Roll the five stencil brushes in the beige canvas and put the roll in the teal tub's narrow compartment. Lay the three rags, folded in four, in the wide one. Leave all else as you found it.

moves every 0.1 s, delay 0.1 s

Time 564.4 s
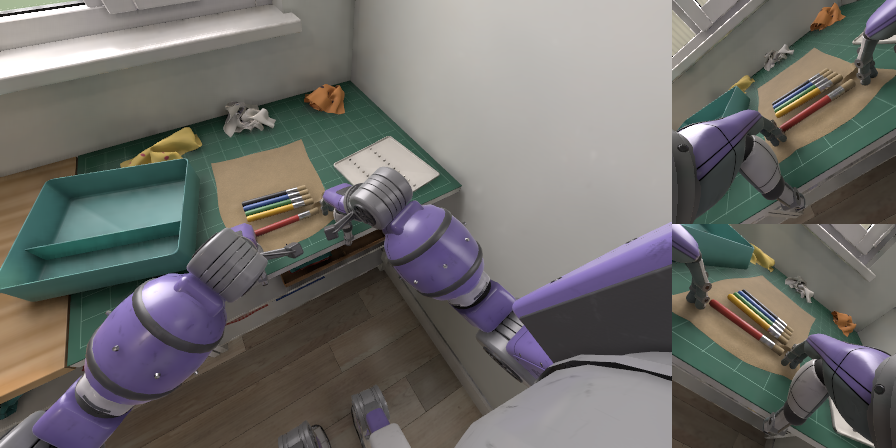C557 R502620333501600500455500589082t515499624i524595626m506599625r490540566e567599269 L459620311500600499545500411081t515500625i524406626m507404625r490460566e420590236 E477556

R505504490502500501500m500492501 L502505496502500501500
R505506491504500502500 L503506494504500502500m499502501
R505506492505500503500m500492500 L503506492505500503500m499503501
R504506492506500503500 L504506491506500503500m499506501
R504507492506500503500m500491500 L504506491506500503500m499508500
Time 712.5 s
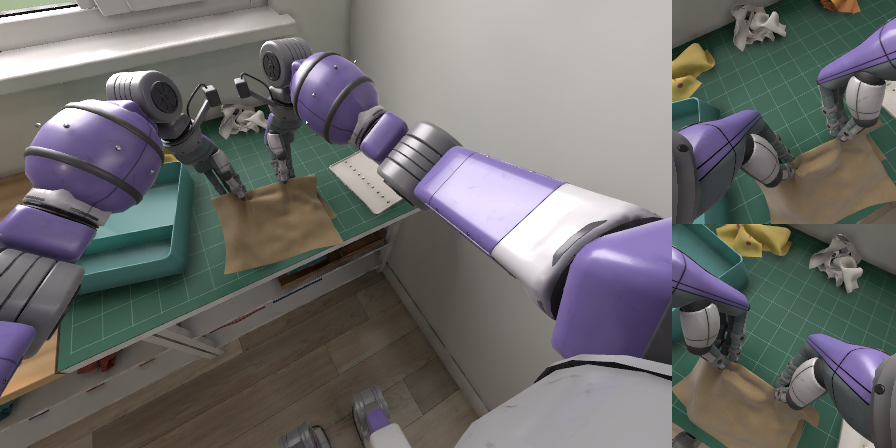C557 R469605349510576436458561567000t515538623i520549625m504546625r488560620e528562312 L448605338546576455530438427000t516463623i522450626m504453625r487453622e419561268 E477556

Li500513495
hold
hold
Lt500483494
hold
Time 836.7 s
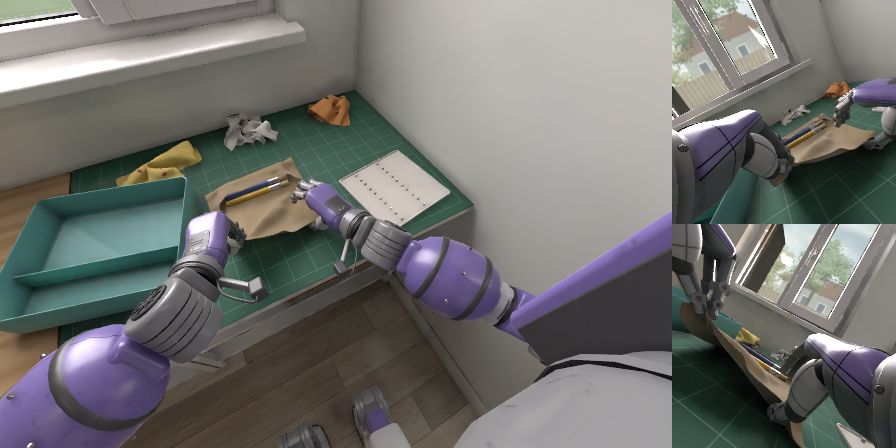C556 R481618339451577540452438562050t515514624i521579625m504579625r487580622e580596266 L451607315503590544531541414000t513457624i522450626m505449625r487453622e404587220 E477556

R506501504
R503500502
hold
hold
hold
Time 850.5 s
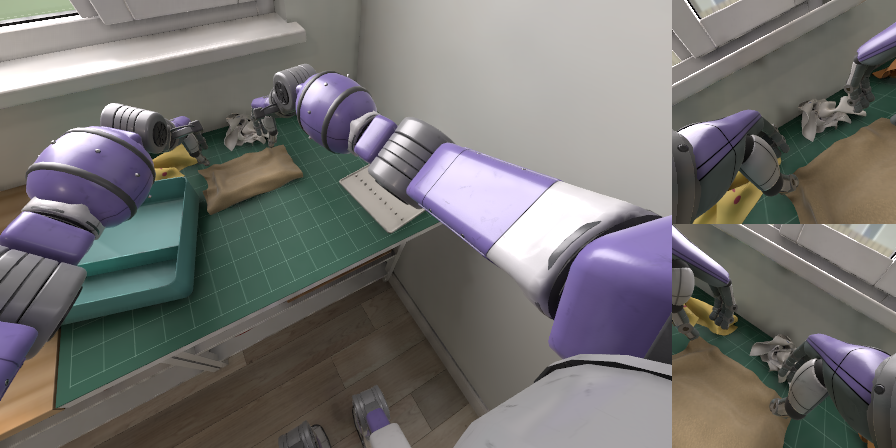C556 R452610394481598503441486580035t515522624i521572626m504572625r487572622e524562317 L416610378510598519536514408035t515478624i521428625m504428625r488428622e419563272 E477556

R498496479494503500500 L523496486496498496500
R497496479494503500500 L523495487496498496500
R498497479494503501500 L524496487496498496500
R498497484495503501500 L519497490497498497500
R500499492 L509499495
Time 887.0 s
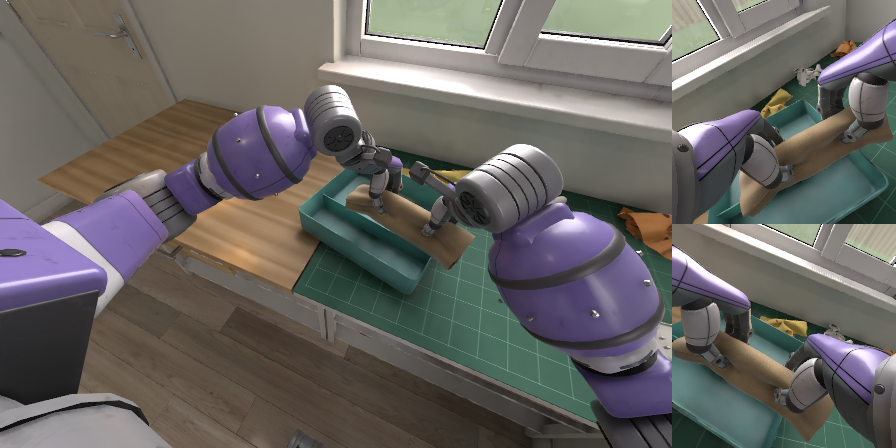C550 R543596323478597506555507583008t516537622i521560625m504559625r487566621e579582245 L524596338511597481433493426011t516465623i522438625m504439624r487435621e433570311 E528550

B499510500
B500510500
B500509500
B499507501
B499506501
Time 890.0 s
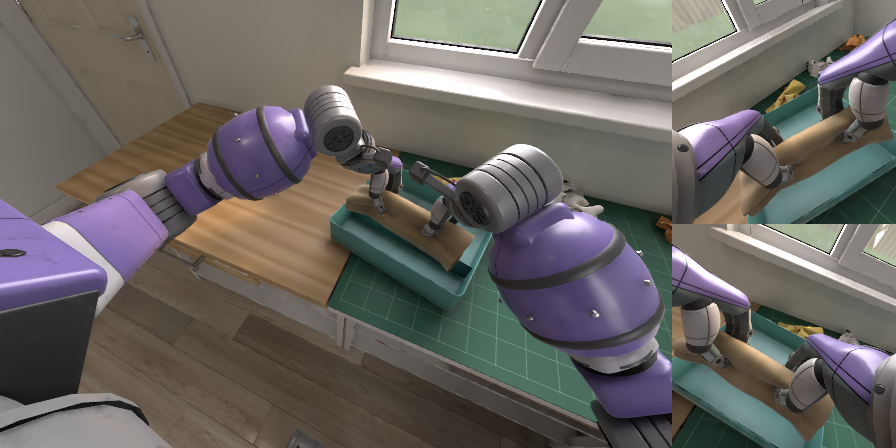C550 R544591325478597506555507583008t516537622i521560625m504559625r487566621e581578247 L525592340511597481433493426011t516465623i522438625m504439624r487435621e434566312 E528550

R499502499 L499502499
R499505498 L499505498
R498509497 L498509497
R497512497 L497511497
R497513496 L497513497
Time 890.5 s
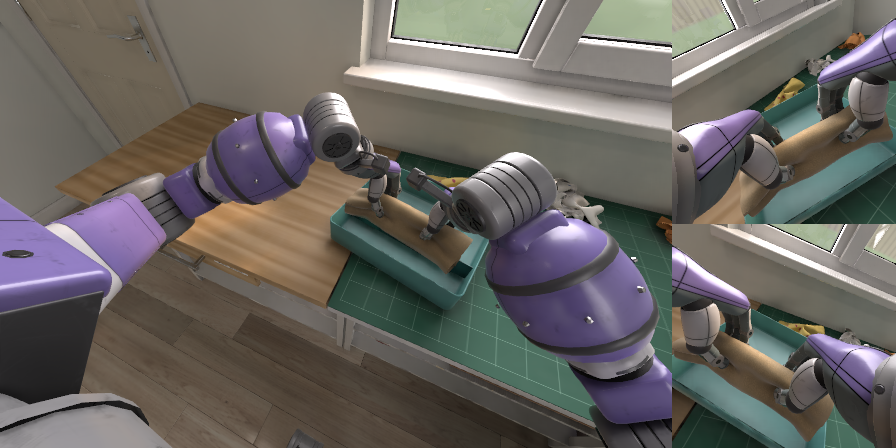C550 R544594324478597506555507583008t516537622i521560625m504559625r487566621e581579246 L525594339511597481433493426011t516465623i522438625m504439624r487435621e433567311 E528550

R497513497 L497513497
R498512497 L497512497
R499512497 L498511497
R499511498 L499511498
R499511499 L499510500
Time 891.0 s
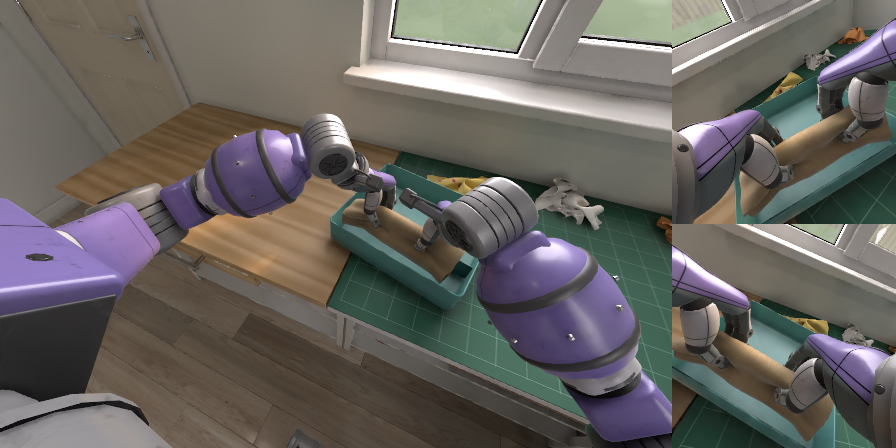C550 R543601322478597506555507583008t516537622i521560625m504559625r487566621e580583242 L524601337511597481433493426011t516465623i522438625m504440624r487435621e431569309 E528550

R500509500 L499509500
R500509500 L500509500
R500509500 L500509500
R500509500 L500509500
R501509500 L500509500
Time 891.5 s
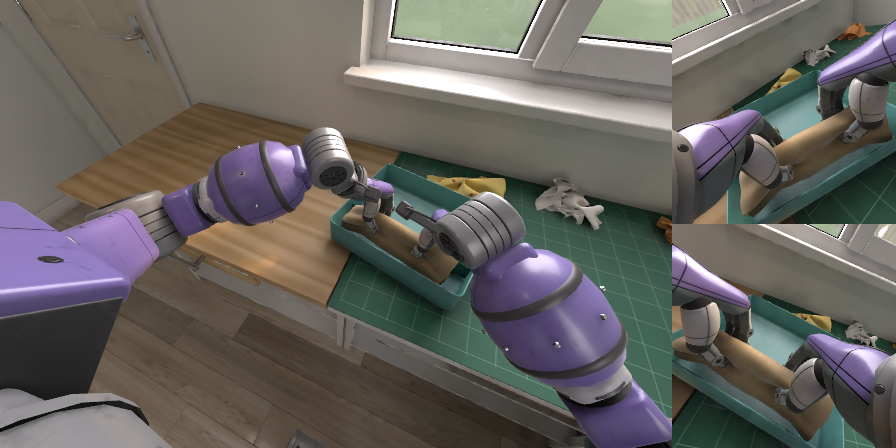C550 R542606322478597506555507583008t516537622i521560625m504559625r487566621e579584240 L523606337511597481433493426011t516465623i522438625m504440624r487435621e430571307 E528550

R501509500 L500509500
R501508500 L500509501
R500508500 L500508501
R500508501 L500507501
R501507501 L501506501
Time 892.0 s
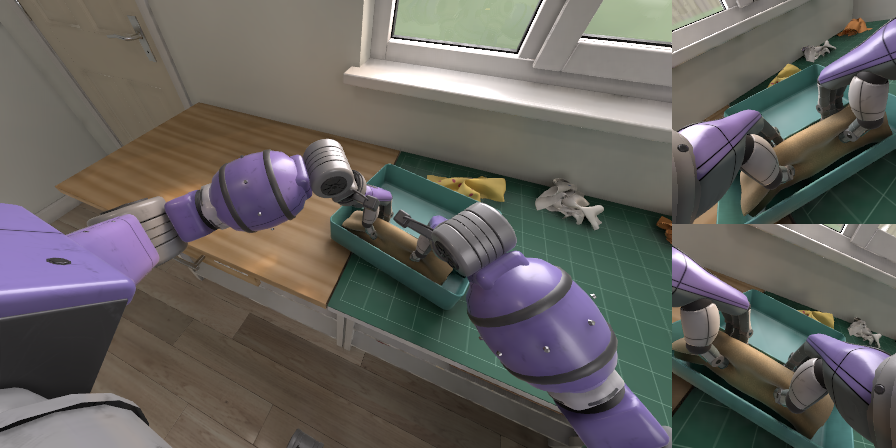C550 R543610322478597506555507583008t516537622i521560625m504559625r487566621e579586238 L523610337511597481433493426011t516465623i522438625m504439624r487435621e430573306 E528550

R501505500 L501505501
R501504500 L501504500
R501504501 L500504500
R501504501e502498501 L500504501
R500505501 L501504501
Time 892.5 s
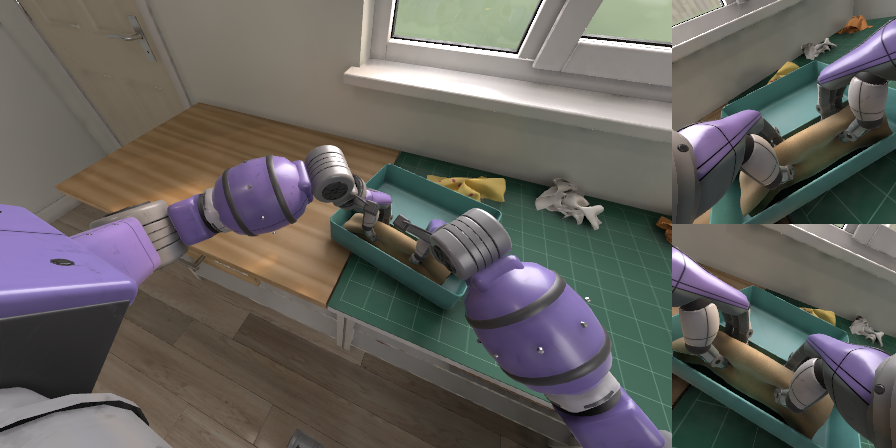C550 R543613323478597506555507583008t516537622i521560625m504559624r487566621e579587238 L524613338511597481433493426011t516465623i522438625m504439624r487435621e431574306 E528550

R501505501 L501504501
R501504501 L500504501
R500503500 L500503500
R500502500t500511497
hold
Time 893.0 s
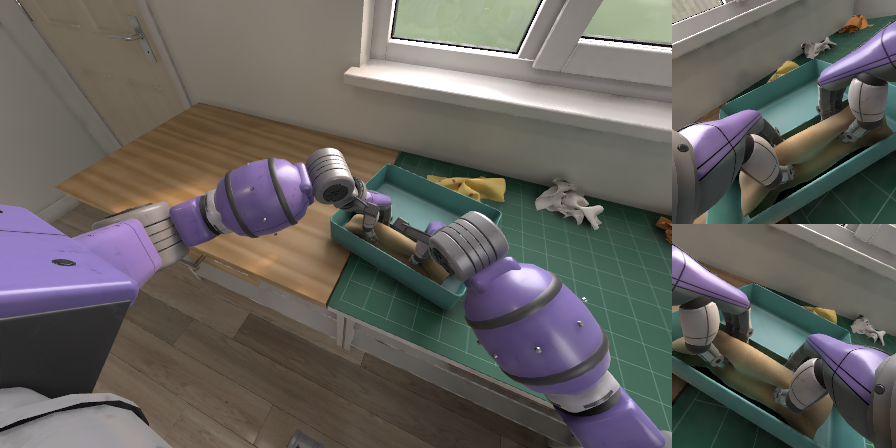C550 R543614323478597506555507583007t516537622i521560625m504559624r487566621e579586238 L524614338512597481433493426011t516465623i522439625m504440624r487435621e431574306 E528550

hold
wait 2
Rt500509497i500492497m501498499r500501501 Lt500490497i499507498m501502500r500499500
Rt500498500i500501499m500505500r500504501 Lt500500499i499499500m500495501r500495501
Rt499486502i500511500m500513501r500508501 Lt499512501i500490500m500488501r500491501
Rt499481502i500514500m500514501r500509500 L500501501t499516501i500487500m500486500r500491501
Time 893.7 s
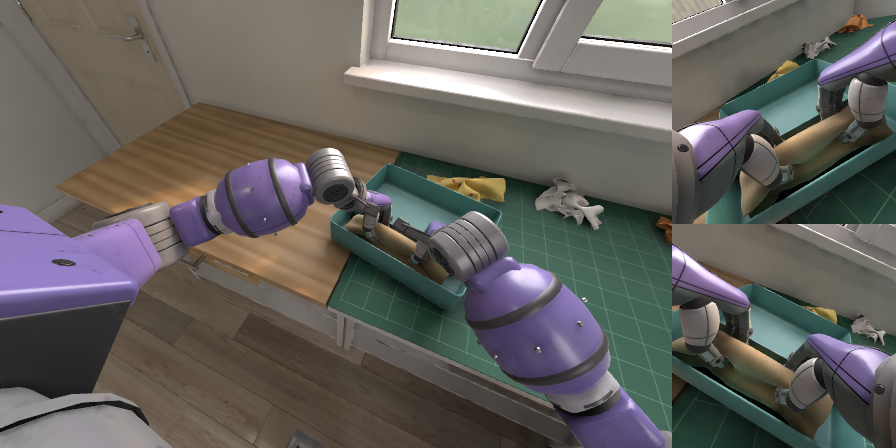C550 R543614323478597506555507583009t516537622i521561625m504560625r487567621e579586238 L524614338512597481433493426012t516466623i521438625m504439625r487434621e431574305 E528550

Rt499483501i500513500m500511500 Lt499516501i500488500m500489500r500492500
Rt500492500i500506500m500508500r500506500 Lt500508500i500494500m500491500r500495500
Rt499493500m500508500r500506500 Lt500507500m500491501
R500500500500500500500t499491501m500510501 L500500500t500509501m500490502
Rt499489501m500510501r500506500 Lt499511501m500489502r500496500
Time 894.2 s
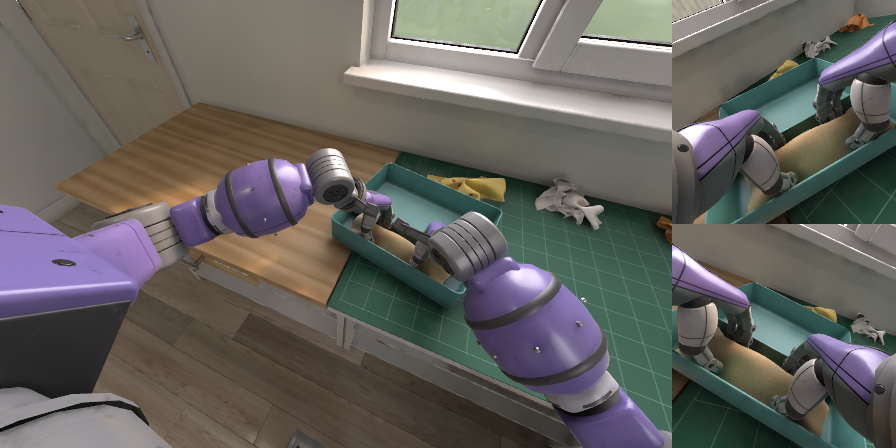C550 R539615323478597506556507583032t516526623i521575625m504570624r487574621e575587237 L520615338511597481434493426032t515475623i521424625m504430624r488426621e427575305 E528550

Rt499487501m500511502 Lt499513501m500488502r500495500
Rt500485501m500511502r500506501 Lt499514501m500488502
R500500500t500484501m500512502 Lt499516501m499487502
Rt500482501m499513502 Lt499517501m499486502r499495501
Rt500481500 Lt499518500m499486501
Rt500480500m499514501r500506500 Lt500519500m499485501r499494501
Rt500478500m499515501 Lt500520500
Rt500477500 Lt500522500m500484501
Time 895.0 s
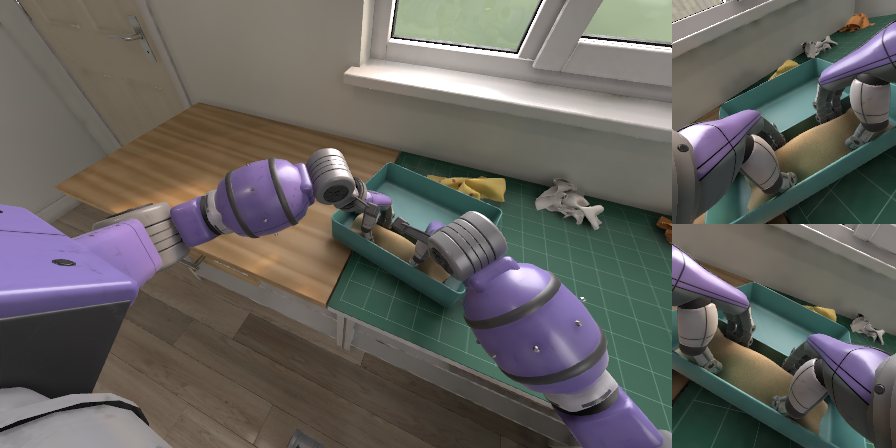C550 R543615323478597506556507583033t515526624i521575625m504572625r488575622e579587238 L524614338511597481434493425034t515475624i521424625m504429625r487425622e431574305 E528550

Rt500475499m499516501 Lt500523499m500483501r500494500
Rt500474499m499517501 Lt501524499m500482501
Rt500472499m499518501r499507500 Lt500525499m499481501
Rt499471499m499520502r499508501 Lt500528499m499480501
R500499500500499500500t500486501i500498500m499506502r500500501 L500500500t499522500m499488502r499496500
Rt500496500i500495499m500502501r500496500 Lt500508500i500502500m500496501r500504500
Rt500504499i500492499m500499500 L500499500t500499500i500505500m500500501
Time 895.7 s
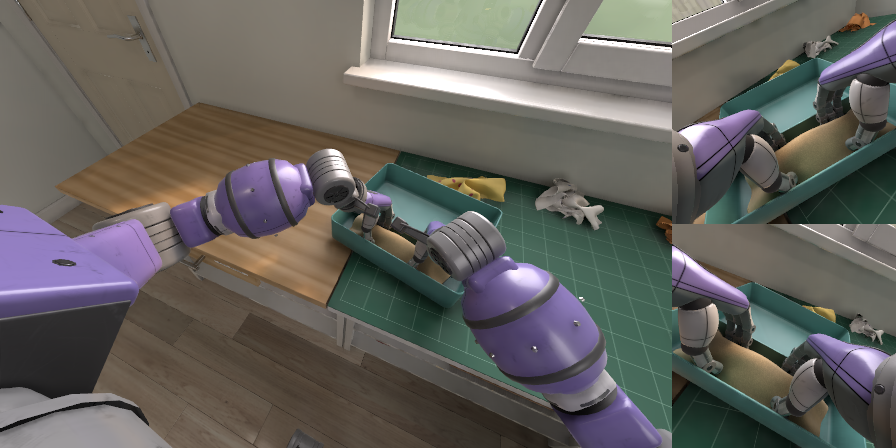C550 R543614323479598506556507582033t515524624i521574625m504569625r488573622e579587238 L524614338512598481434493425033t515475624i521424625m504430624r488427621e431575305 E528550

R501499500t501509498i500492499m500498500r500495500 Lt501492498i500509499m500501500r500504500
Rt501507499m500496500r500494500 Lt501494499m500503500r500505500
Rt500497501i500500501m500497501r500494500 L500499501t500499500i500503500r500505500
R500499500t499492502r500494500 Lt499508502i500498501m500502501r500505500
Rt499494501i500501501m500499500r500495500 L500499500t499507502r500504500
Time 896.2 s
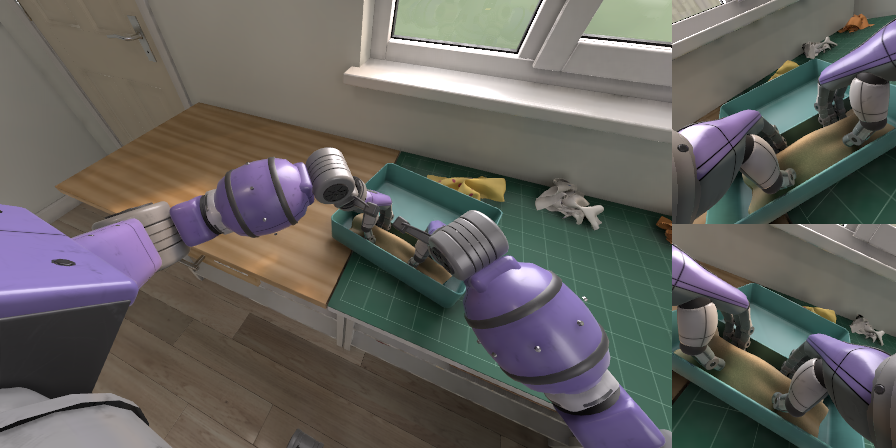C550 R543614323479597506555507583023t516528623i521567625m504566625r488564622e579586238 L524614338512597481433493426023t516471623i521433625m504433624r488434621e431574305 E528550

R500499501i500499500m500498500 Lm500501501
Rt500496500i500505500m500507500r500508500 L501499500i500501500r500502500
Rt500494500i500508500m500510500r500515500 Lt500499500m500502500r500502500
hold
Rm500506500
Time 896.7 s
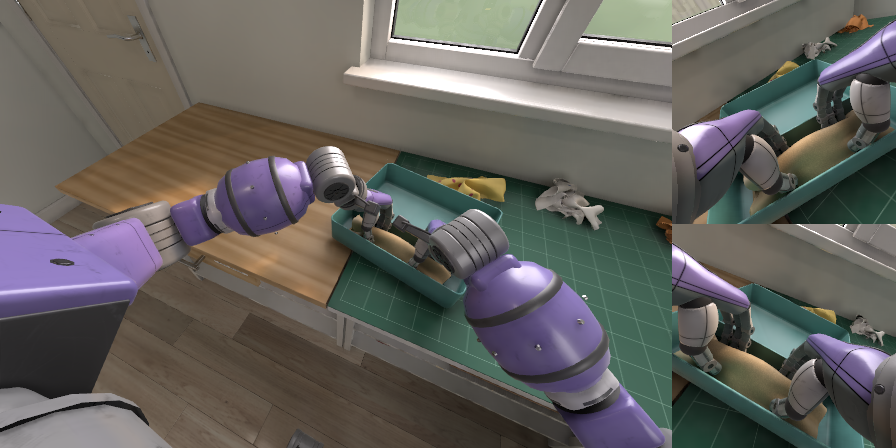C550 R543614323478597506555507583035t515521624i521573625m504570625r488572622e579586238 L524614338512597481433493426028t515477625i521432625m504435626r488438621e431574306 E528550

R500500500m500507501 Lt500499500i500501500r500501500
Rt500495501m500508501r500504500 Lm500501500
Rt500494501m499508501 Lt500499500
Rt500493501m499509501 Lt500499500r500501500
Rt500492500m499509501r499504500 Li500501500
Rt501491500m499509501 Lt500499500m500501500
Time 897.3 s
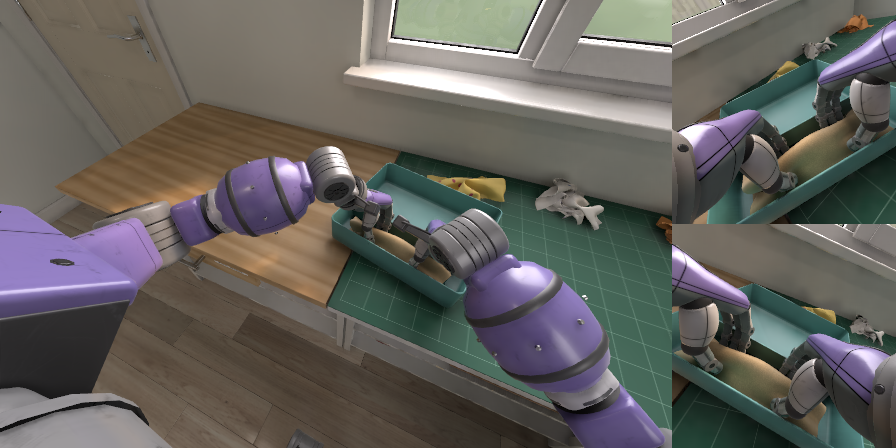C550 R543614323478597506555507583036t514523624i521575625m504572625r488575621e579586238 L524614338512597481433493426025t515475625i521433625m504436625r488440622e431574306 E528550

Rt501490500m499510501 Lr500501500
Rt501488501 Lt500499500
Rt501487501m500511502r500504501 Lt500499500i500501500
Rt501486501 Lm500501500r500501500
Rt502485500m500512502 Lt500499500
Lt500499500r500501500
Rt502484500m499512501 Lt500498500r500501500
Rt502483500m499513501r499504500 Lm500501500
Rt502482500 Li500501501r500501500
Rt503481500m499514501
Rt503480499 Lt500499500i500502500m500501500r500502500
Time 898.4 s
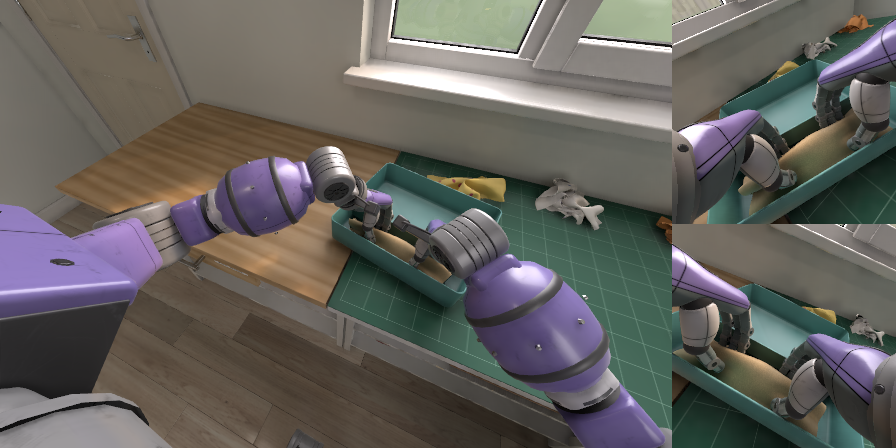C550 R543614323478597506555507583036t514523624i521575625m504573625r488575622e579586238 L524614338512597481433493426021t515472625i521435626m504439625r488442622e431574306 E528550

Rt503479499m499515501 Lt500498500m500502500r500502500
Rt503478499m499516501r499505500 Li500502500r500502500
Rt503477500 Li500501500
Rt502476500m499513502r499505500 Lt500499500i500502500m500501500r500502500
Rt501491501i500497500m500504501r500497501 Lt500499500m500501500
Rt501499500i500495499m500501500r500496501
Rt501505499i500493499m500499500r500496500 Lt500498500i500501500m500501500r500502500
Rt501505499m500498500r500494500 Lm500501500
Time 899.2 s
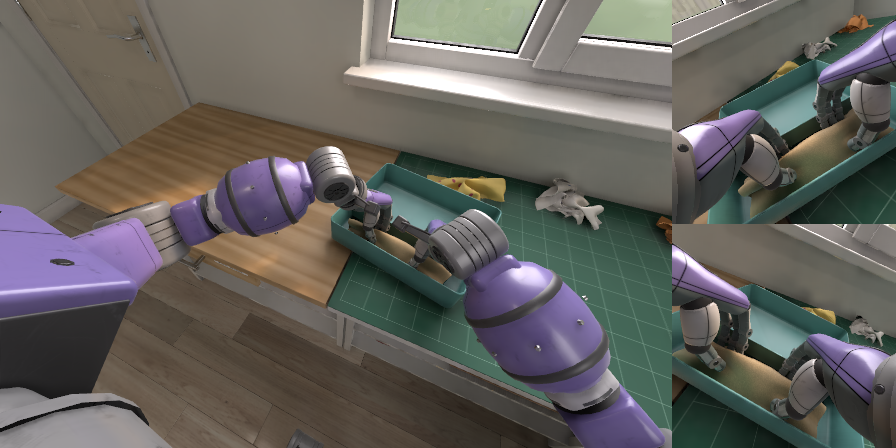C550 R543614323479598506555507583033t515522624i521571625m504570624r488571622e579586238 L524614338512597481433493426015t515470625i521438626m504442625r488445622e431574306 E528550

Rt500502500r500495500 Li500501500
Rt500493501i500507501m500506501r500507500 Li500501500m500502500
Lt499499500i500501500r500501499
Li500501500r500502499
Rt500496501m500506501r500503500 Lt500498500i500502500
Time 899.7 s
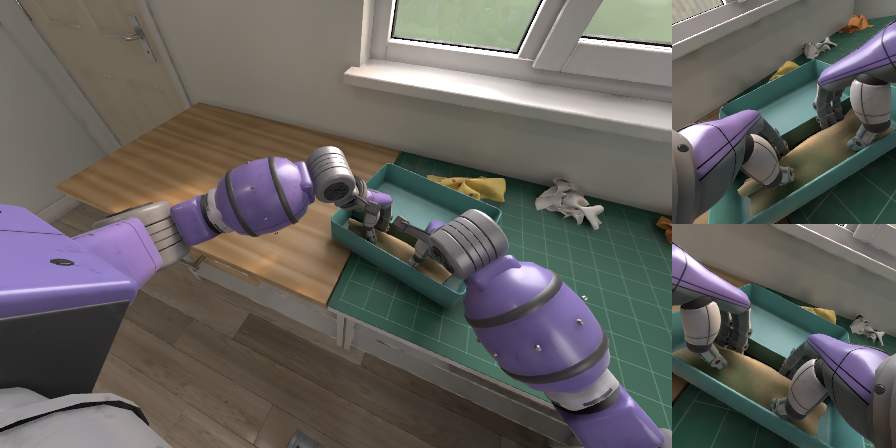C550 R543614323478597506555507583035t515522624i521574625m504570625r488573622e579586238 L524614338512597481433493426011t515468625i521440626m504444625r488447622e431574306 E528550

Rt500495501m499507501r500503500 Lm500501500
Rt500494501m499508501 Lr500501500
Rt500494500m499509501r500504500 Lt500499500i500501500m500502500r500502500
Rt500493500m499509501 Lt500499500i500501500
Rm500510501 Lt500498500
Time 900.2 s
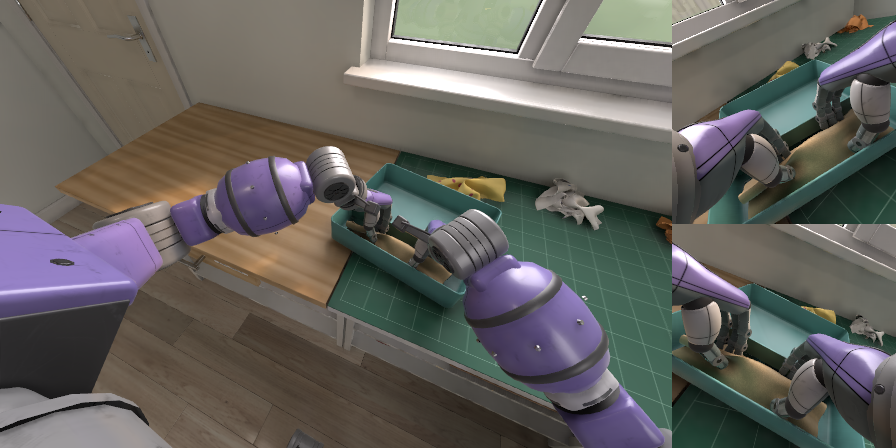C550 R543614323479597506556507583036t515522624i521575626m504572625r488575621e579586238 L524614338512597481433493426008t515466625i521442626m504445626r488449621e431574306 E528550

Rt501491500m500510501 Li500501500m500501500r500501500
Rt501490500m500511501r499504500 Li500501500r500501500
Rt501488500 Li500502500m500502500r500502500
Rt501487500m499511501 Lt500499500
Rt501486500m499512501
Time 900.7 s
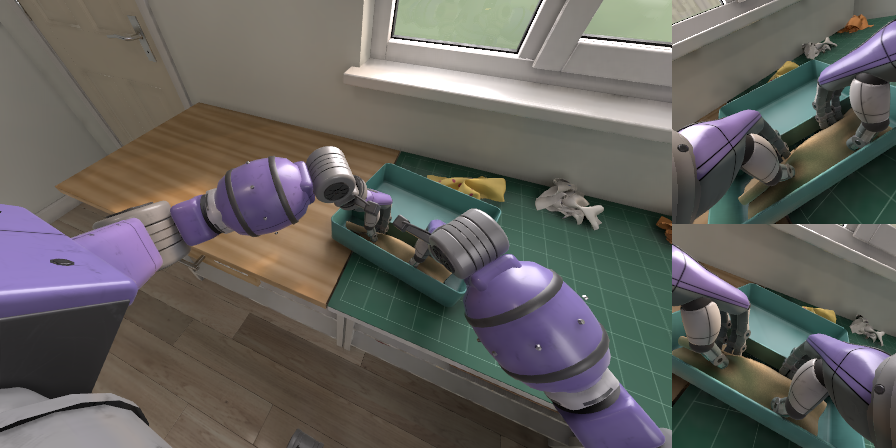C550 R543614323478597506556507583035t514524624i521575626m504573625r488575621e579586238 L524614338512597481433493426004t515465625i521444626m504447626r488450622e431574306 E528550

Rt502485500 Lt500498500i500501500m500501500r500501500
Rt502483501m499513501 Lm500502500r500501500
Rt502482501m499514501 Li500501499
Rt502481500 Lt500498499i500502499r500502500
Rt503481500m499515501r500504501
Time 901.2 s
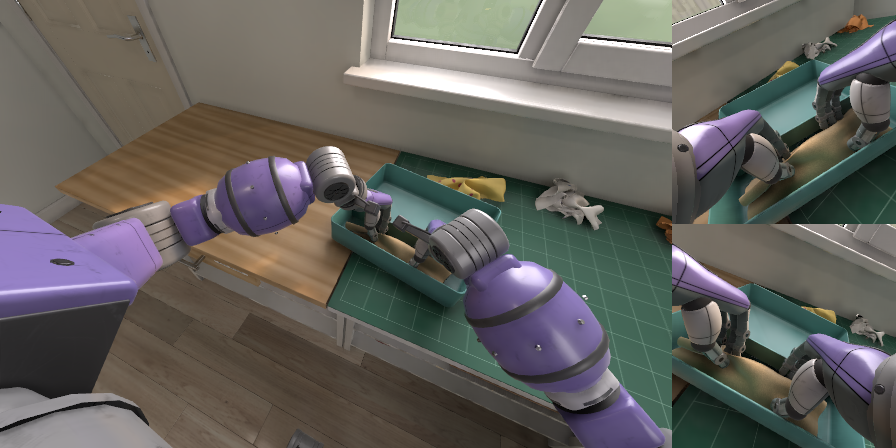C550 R543614323478597506555507583036t514523624i521575626m504572625r487575621e579586238 L524614338512597481433493426001t515463625i521445625m504448626r488452622e431574306 E528550

Rt503480500m499516502
Rt503479500m499517502r499505501
Rt503478500m499518502
R500500500t503478500
R500499500t503477500m499519502r499506500 L500499500
R500497500t504476500m499520502 L500497500
R500495500t504476499 L500495500
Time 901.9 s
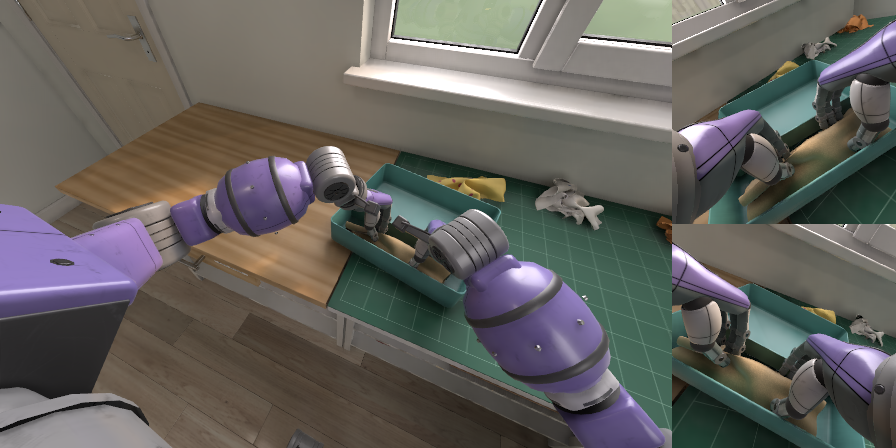C550 R543614323479598506555507583037t514522624i521575626m504572625r488575622e579586238 L524613338511597481433493426000t516462624i521446625m504449626r487453622e431574306 E528550

R501493501t504475499m499521501 L500494500
R500493501t503476498r500506501 L500494500
R500494500 L500494501
R499497499t501485498r501498500 L500494501
R499496499t501486498m499510500r500496499 L500493501
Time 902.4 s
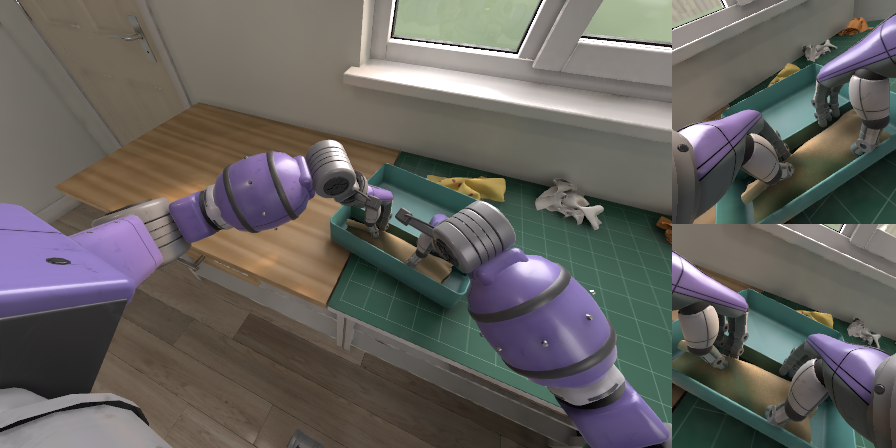C550 R544610324479597507556507583054t518511625i521575626m504583626r487581622e579585239 L524611338511597481433493426000t516462624i521446625m504449626r487453622e431573306 E528550

R499496499t500490499m499507501r500496499 L500493500
R500493499t499493499m500506501 L500493501
R501490499t498495500m500504501 L499491501
R502489498t497500500m500496500 L498489502
R503486498501500499500t497505500m501489499 L497486502
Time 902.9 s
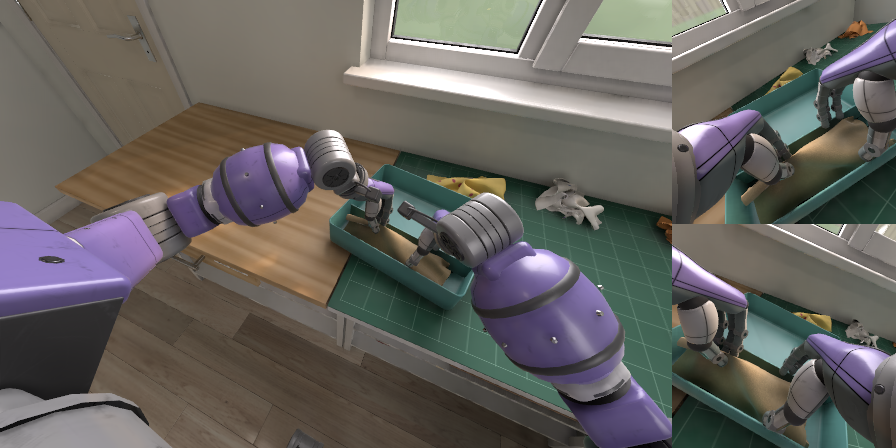C550 R540607323478597506556507583063t517504624i521575626m503589627r487576621e575585240 L520607339511597481433493426000t516462624i521446625m504449626r487453622e427573307 E528550

R504485497t498512501m501488499 L497484503501500499500
R505484497t499512501 L497483504
R505484497500500499500 L496484504
R505482497501500499500 L496483504501500500500
R504483497e507492503 L496483503
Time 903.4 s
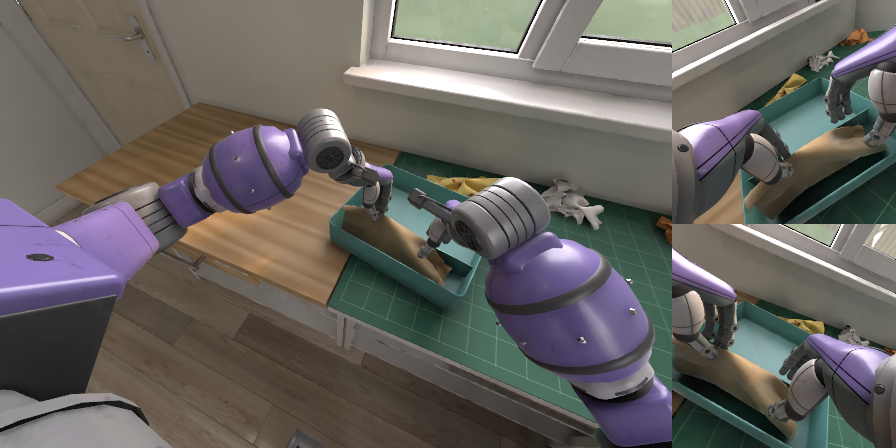C550 R546598322480598507556505583044t515517625i521575626m504576626r487576621e581582241 L522598341512598482433495426000t516462624i521446625m504449626r487453622e430569309 E528550

R504484497501500500500 L496483503501500499500
R504485498 L496485503
R503488498 L497488503
R502492498500500499500 L498492502
R501496499 L499496501
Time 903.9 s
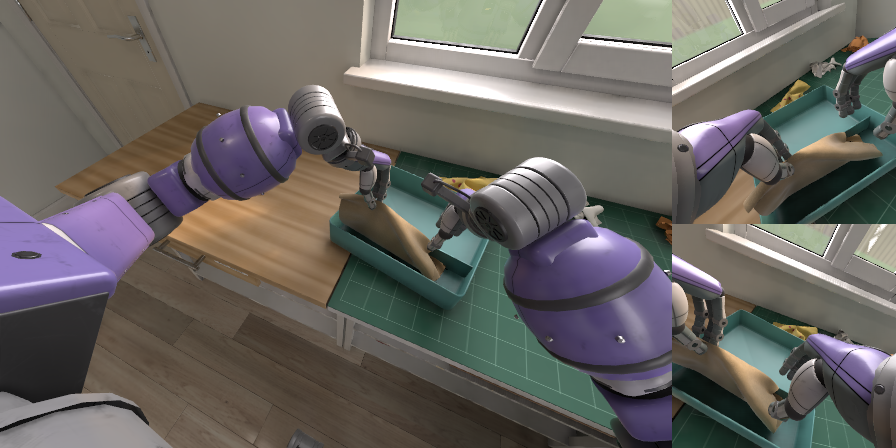C550 R548591321480598509556504583043t515517625i521575626m504576626r487576621e584579243 L521591342513598483433496426000t516462624i521446625m504449626r487453622e429566311 E528550

hold
hold
hold
hold
hold
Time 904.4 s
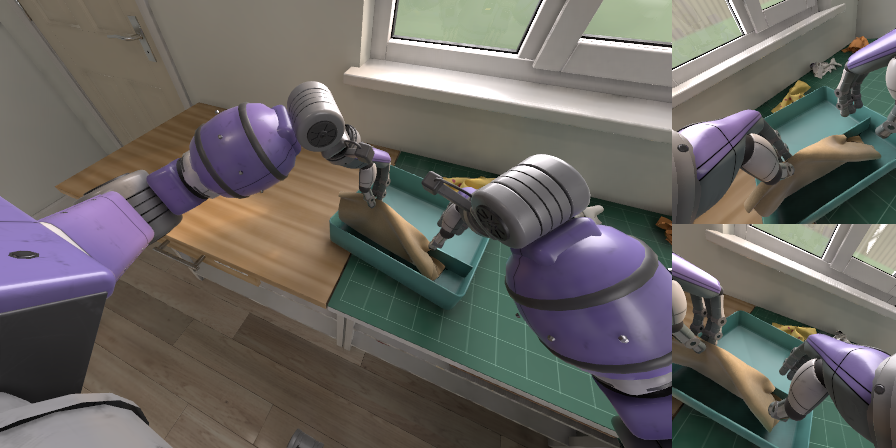C550 R548590321481598509556503583043t515517625i521575626m504576626r487576621e584579243 L520590342513598483433496425000t516462624i521446625m504449626r487453622e429565311 E528550

hold
hold
hold
hold
hold
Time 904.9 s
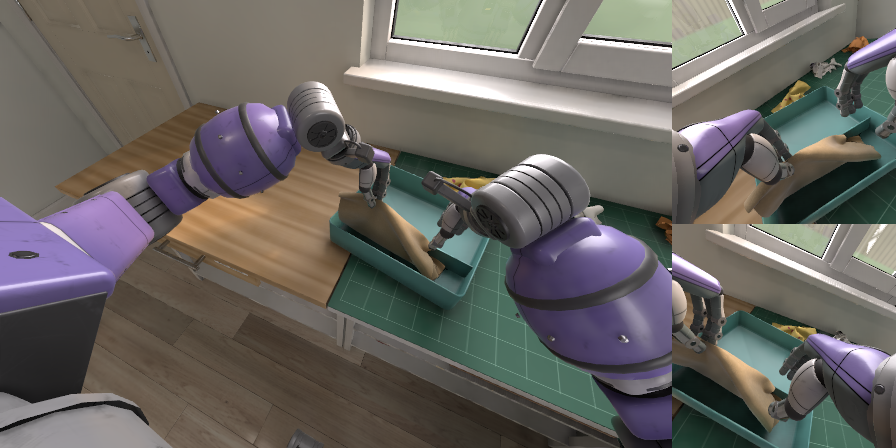C550 R548590321481598509556503583043t515517625i521575626m504576626r487576621e584579243 L520590342513598483433496425000t516462624i521446625m504449626r487453622e429565311 E528550

hold
L501501500t500498500i500501500m500501499
R501500500 L501503500t500492498i500504499m500503498
R502500499 L501505499t501487496i500507498m500504498
R502500498 L501506498t501484494i499509497m500505498
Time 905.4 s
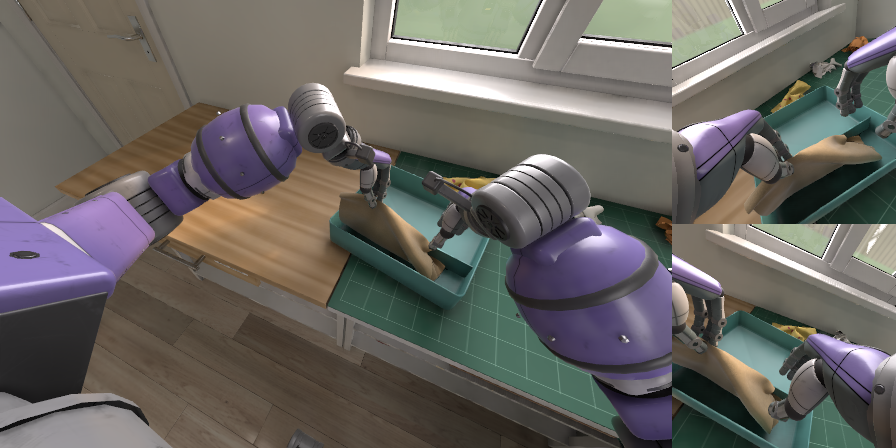C550 R549590321481598509556503583043t515517625i521575626m504576626r487576621e584579243 L521591342513598483433496425000t516461624i521447625m504450625r487453622e429566311 E528550

R502500498 L502506498t501484494
R502500498 L502506499e500499501
R502500499 L502507499499500501500i500509496m500505497
R502500499 L501507498
R503500498 L502506498
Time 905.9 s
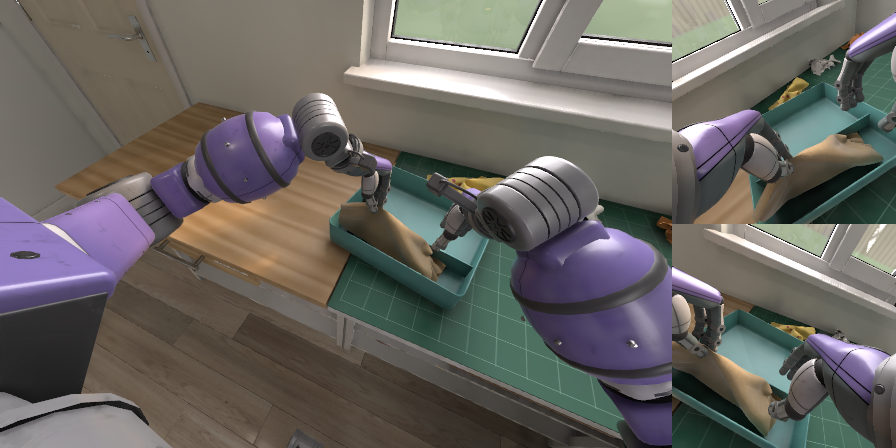C550 R550590320481598509556503583043t515517625i521575626m504576626r487576621e585579242 L522594341513598482433495426000t516460624i521447625m504451625r487453622e429566311 E528550

L502506498t501484494
R502500498 L502507498
R502500499 L502507498
R502500499 L502507499
R502500498 L502507499499500501500
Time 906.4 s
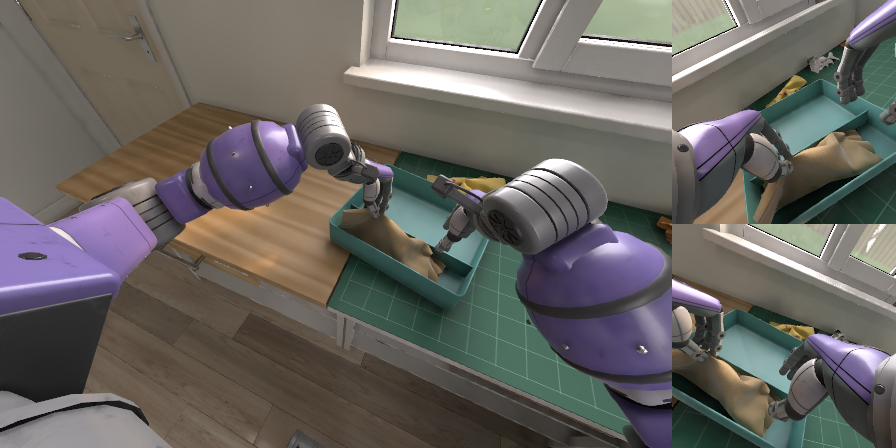C550 R551590319481598509556503583043t515517625i521575626m504576626r487576621e586579241 L523598340512598482433495426000t516459624i522447625m503451625r487453622e430568310 E528550

R502500498 L501507498
R503500498 L502506498
L502506498
R502500499 L501506499
R501500499 L501506499
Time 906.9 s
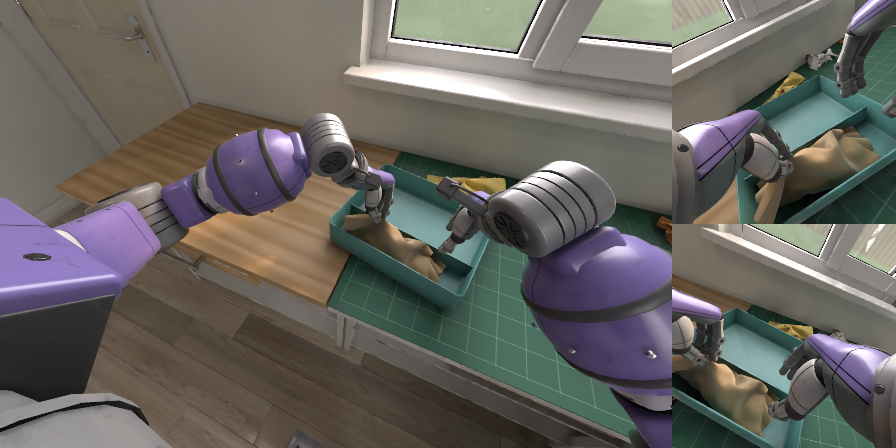C550 R552590318481598509556503583043t515517625i521575626m504576626r487576621e587579240 L524601339512598481433494426000t516459624i522447625m503451625r487453622e431569309 E528550

R501500499 L501504499
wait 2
L500500500
hold
Rt500501500
Rt516508500i501510500m500504501
Rt540527493i502532495m500518502r499512502
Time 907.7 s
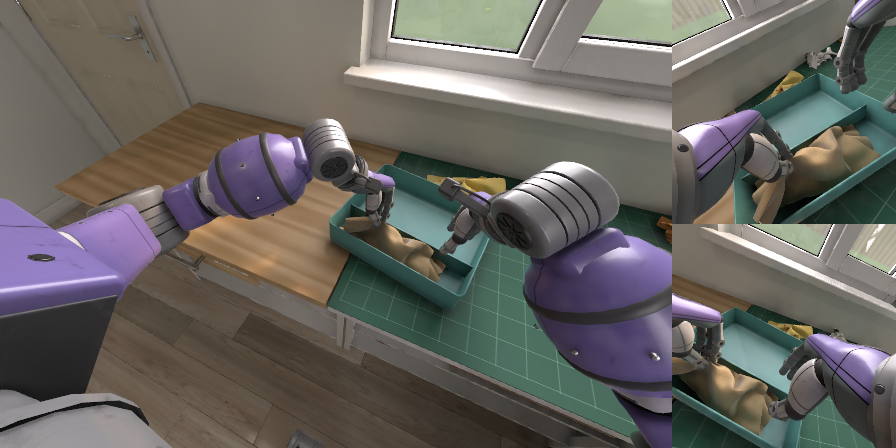C550 R552590318481598509556503583043t515518625i521576626m504576626r487576621e587579240 L524603339512598481433494426000t516459624i522447625m503451625r487453622e431570309 E528550

Rt551548477i504554483m500551495r498537497
Rt536562461i505551476m500567479r496555486
Rt502563455i504535476m500549480r496551477
Rt486542468i502515487r498526484
Rt489516489i500505496m500509492r499510492
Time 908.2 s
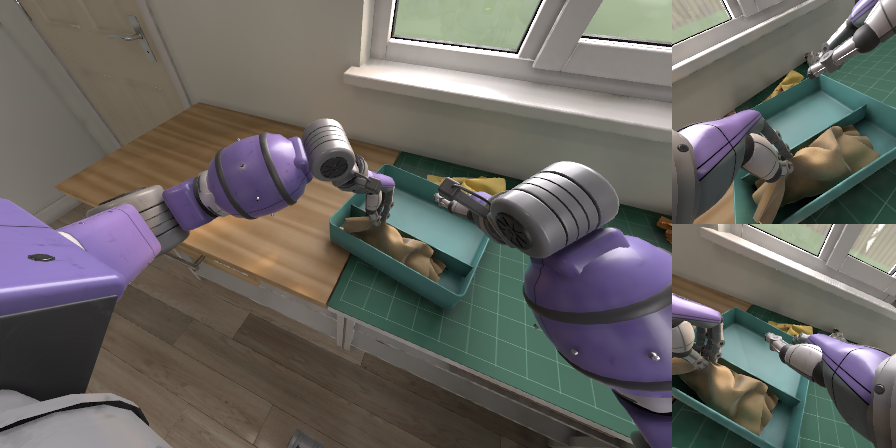C550 R552590318481598509556503583034t569594579i526640601m504646610r483637606e587579240 L524603339512598481433494426000t516459624i522447625m503451625r487453622e431570309 E528550

Rt497499503i497494507m500497502r500503497
Rt497485511i491463525m499456519r501480512
Rt487472513i490431529m500409504r504428513
Rt475460507i494424517m502407465r507404479
Rt468458495i500442502m503443453r506427453
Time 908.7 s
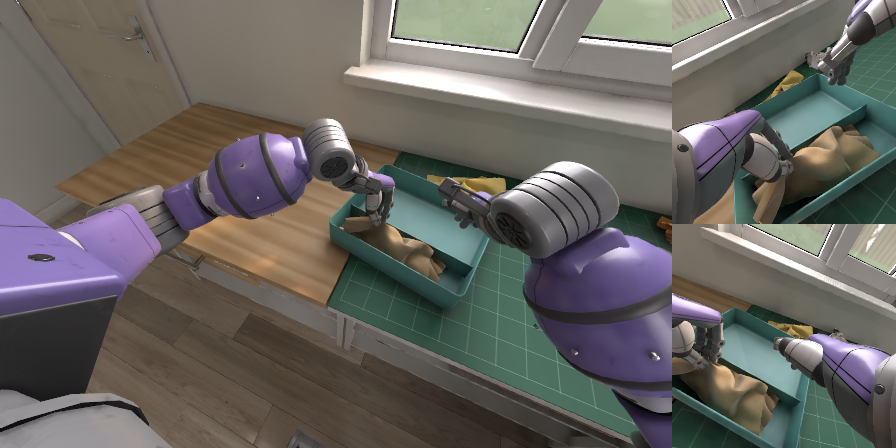C550 R548591318481598509556503583000t551583588i516593627m503578621r485591620e583580239 L520603339512598481433494426000t516459624i522447625m503451625r487453622e427570309 E528550

Rt477471493m502483469r504471454
Rt486484494i501490498m501497491r501496478
Rt493494498i500497499m500499494r500500492
Rt497497499i500496499m500500495
R500501500501500500500 L500501500
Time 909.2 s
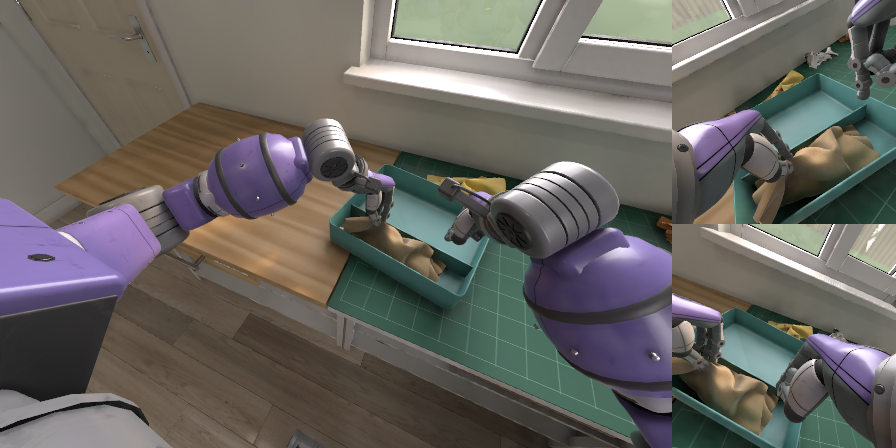C550 R552590318481598509556503583000t522545581i517549625m506543576r490540567e587579240 L524603339512598481433494426000t516459624i522447625m503451625r487453622e431570309 E528550

R499503501502500500500t499499499 L500502501500500499500
R497505503503500501500 L500503501501500498500
R496505504504499501500 L500503502502500498500
R496506505504499500500 L500503502503500498500
R497507505504500500500 L500504502503500497500
